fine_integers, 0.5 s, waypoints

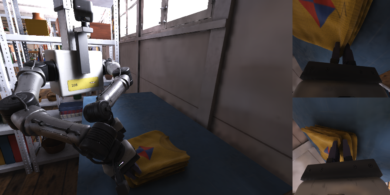R 732 -185 67, 22 53 -82, -32 -75 -57, 13. L 594 -126 67, 24 38 -89, -34 -83 -45, 12. Base. Camera 987 -446 437, -60 73 -31, 76 64 3
73168,-18481,6654,-24871,5013,-1568,1257,59431,-12604,6665,-26365,5474,-2208,1201,0,0,0

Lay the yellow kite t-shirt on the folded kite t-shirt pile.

73182,-18463,6767,-24878,5016,-1563,2182,59504,-12589,6831,-26382,5491,-2195,2200,12,24,-2
